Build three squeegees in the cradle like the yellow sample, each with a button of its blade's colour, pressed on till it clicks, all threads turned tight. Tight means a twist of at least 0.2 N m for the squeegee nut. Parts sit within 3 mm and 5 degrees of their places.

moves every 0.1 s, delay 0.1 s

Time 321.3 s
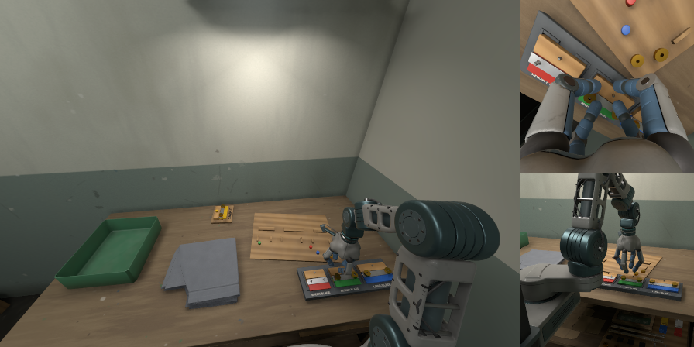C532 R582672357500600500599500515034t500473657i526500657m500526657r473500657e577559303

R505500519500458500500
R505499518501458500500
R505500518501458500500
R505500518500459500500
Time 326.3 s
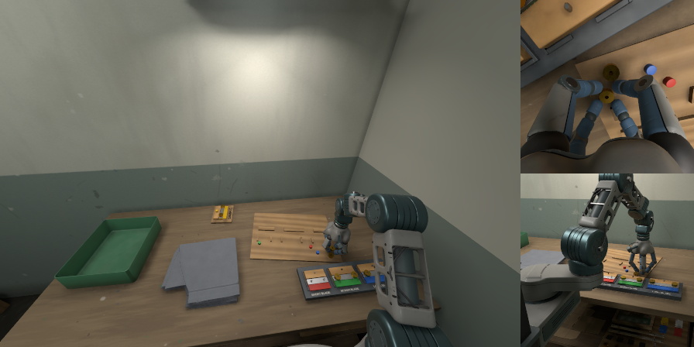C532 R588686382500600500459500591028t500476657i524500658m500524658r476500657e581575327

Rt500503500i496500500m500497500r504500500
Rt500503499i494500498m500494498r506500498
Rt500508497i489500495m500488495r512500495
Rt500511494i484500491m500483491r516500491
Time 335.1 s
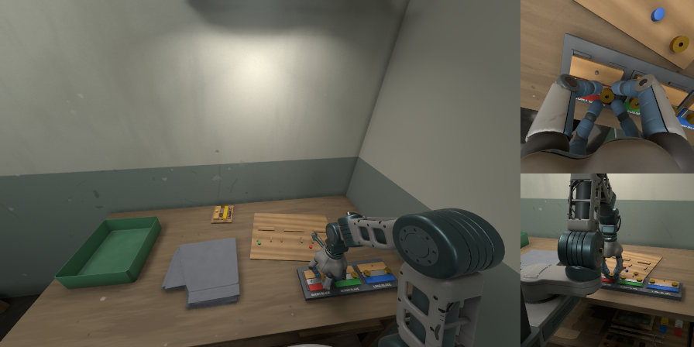C532 R564678343500600500599500487029t500476657i524500657m500524657r476500657e573559296

R500500500500441500500m500502500
R500500500500441500500
R500500500500441500500e502504495
R500500500500441500500
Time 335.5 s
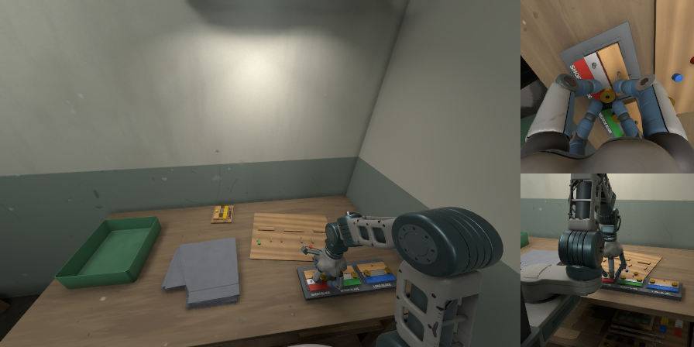C532 R564678343500600500574500567033t500474657i526500657m500526657r474500657e573559295

R500500499500441500500
R500500501500441500500
R500500501500441500500
R500500500500441500500
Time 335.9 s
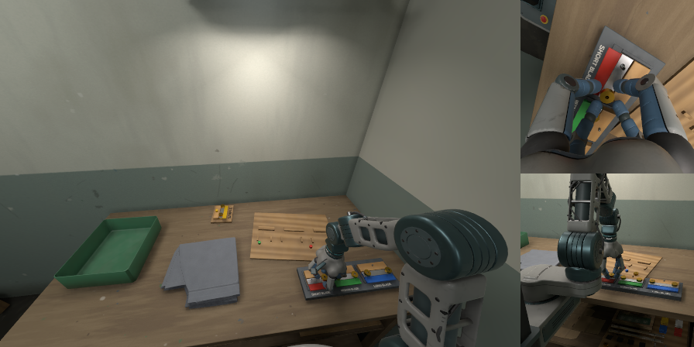C532 R565677343500600500497500600033t500474657i526500657m500526657r474500657e573559294

R500500500500441500500
R500500500500441500500
R500500500500441499500
R500500500500441499500
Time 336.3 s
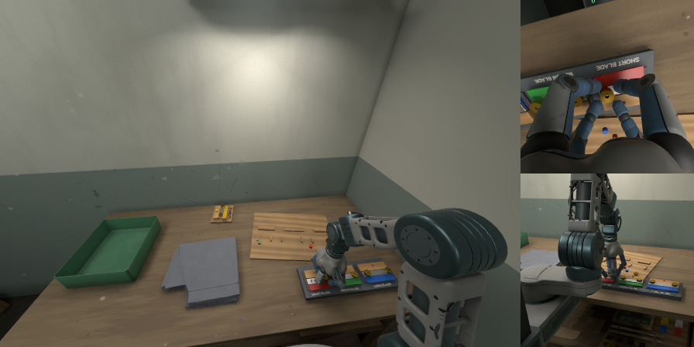C532 R564677343499600500429499570033t500474657i526500657m500526657r474500657e573559295

R500500500500441500500
R500500500500441500500
R500500500500441500500e501502498
R500500500500441500500
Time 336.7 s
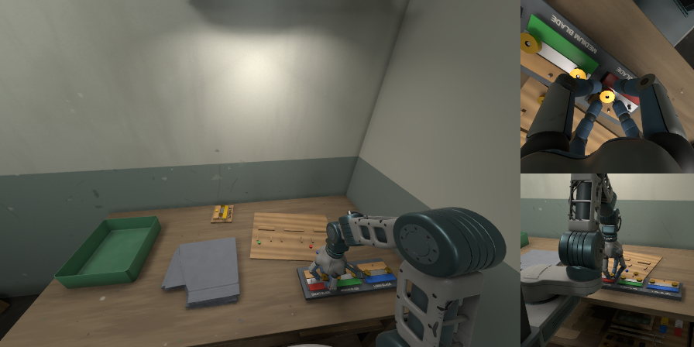C532 R564677344499600500400499491033t500474657i526500657m500526657r474500657e573559295

R500500499500441500500
R499500500500441500500
R499500500501441500500
R500499500501445500500
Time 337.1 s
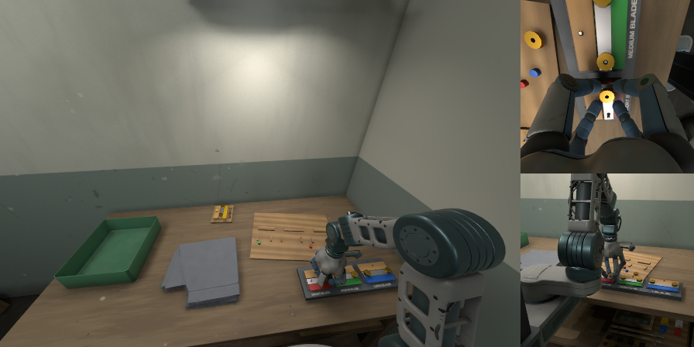C532 R564677343500600499452499412033t500474657i526500657m500526657r474500657e573559295

R501500500500465500500
hold
R500500500
hold
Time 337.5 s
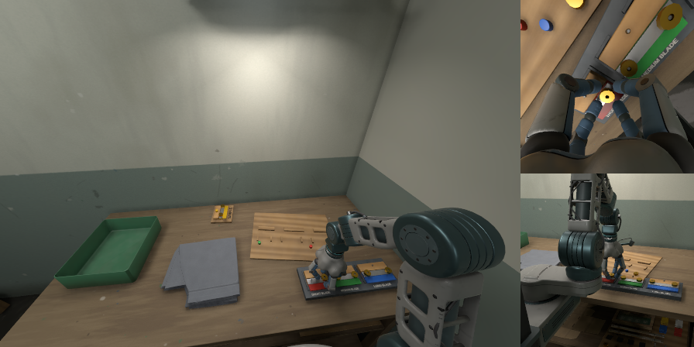C532 R564677343500600500492500400033t500474657i526500657m500526657r474500657e573559295

hold
R500500500500501500500t500504500i495500500m500496500r504500500
R500500500500503500500
R500500500500506500500t500504500i495500500m500496500r504500500
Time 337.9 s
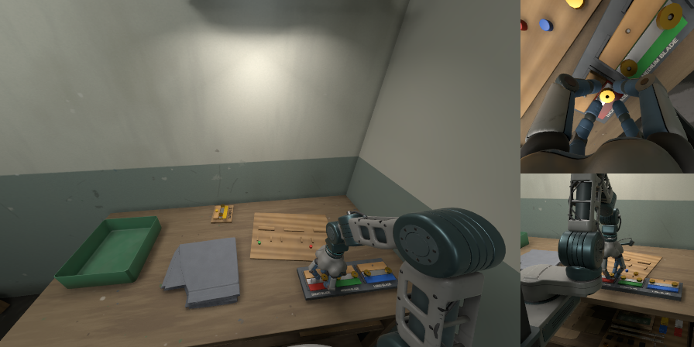C532 R564677343500600500491500400032t500475657i526500657m500526657r475500657e573559295

R500500500500510500500t500504500i495500500m500495500r504500500
R500500500500517500500t500504500i495500500r504500500
R500500500500526500500t500505500i495500500m500495500r504500500
R500500500500539500500t500501500i499500499m500499500r501500500e501502498
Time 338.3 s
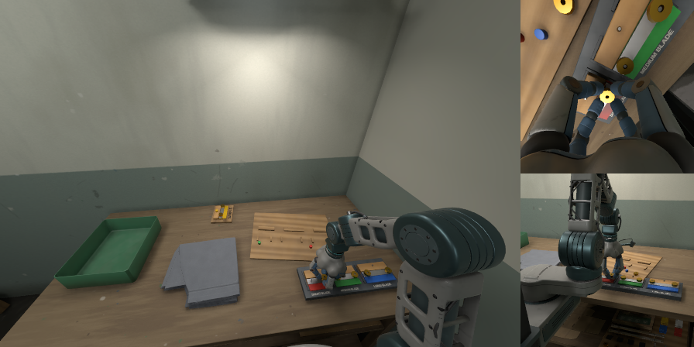C532 R564677343500600500476500403022t500480657i520500658m500521657r479500657e573559295

R500500500500551500500t500507496i488500493m500488494r511500494
R500500500500557500500t500514492i476500486m500476486r523500487
R500500501500558500500t500519488i469500480m500469480r530500480
R500500500500558500500t500518490i471500482r529500482
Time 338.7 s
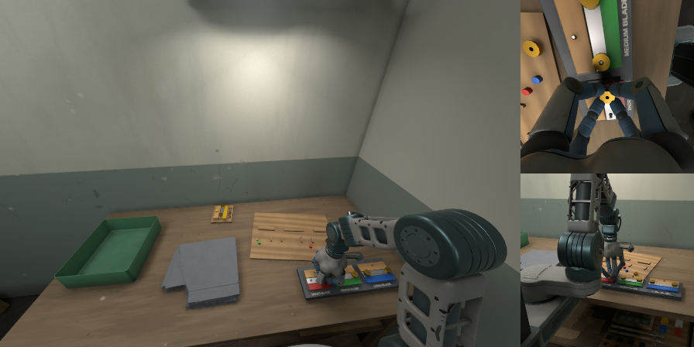C532 R565677343500600500414500449017t500482656i518500657m500519657r481500657e573559295

R500500500500558500500e501501499
R500500500500558500500
R500499500500558500500
R500500500499558500500
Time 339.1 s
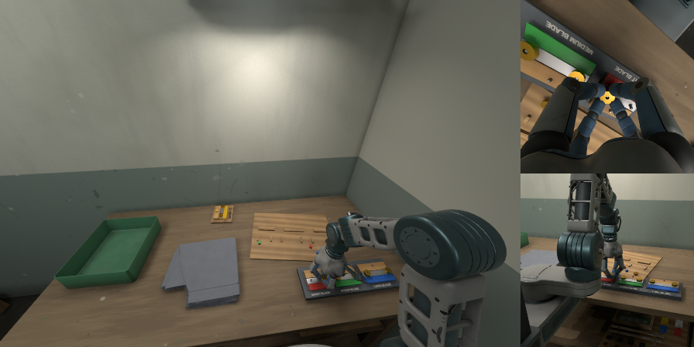C532 R564677344500600501405500531017t500483656i517500657m500519657r482500656e573559295

R500500500499558500500
R500500500500558500500
R500500500500558500500
R500500500500558500500e502503497
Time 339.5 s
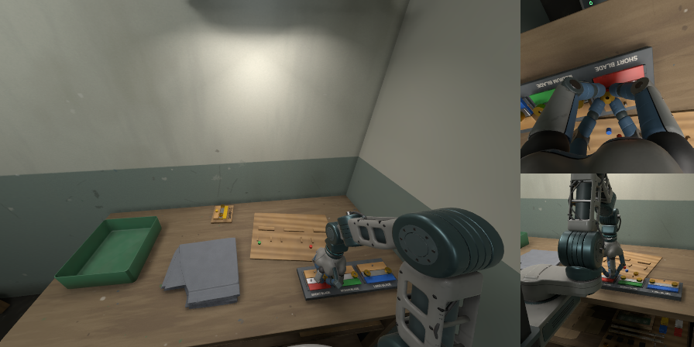C532 R564678343500600500451500587017t500483656i517500657m500519657r482500656e573559295

R500500500500558500500
R500499499500558500500
R500500501500558500500
R500500501500558500500
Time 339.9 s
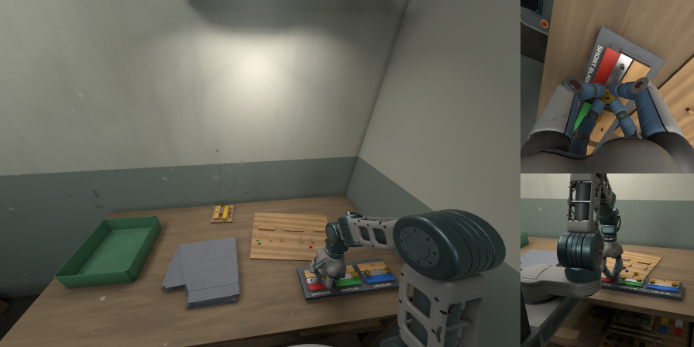C532 R564677343500600500534500594017t500483656i518500657m500519657r482500656e573559295

R501500500501558500500
R500500499501558500500
R500499500500559500500
R500499500500559500500
